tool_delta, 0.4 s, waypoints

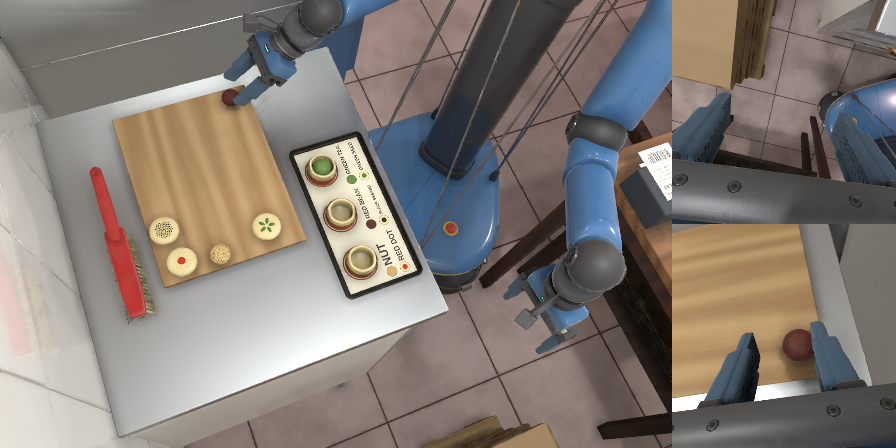R -86 1018 688, -67 69 -27, -37 1 93, 49. L 436 1004 243, -5 99 -12, -41 9 91, 94. Base. Camera 1986, 9 92 37, 99 -10 0

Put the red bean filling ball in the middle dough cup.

R504512505500499500500 L500500500
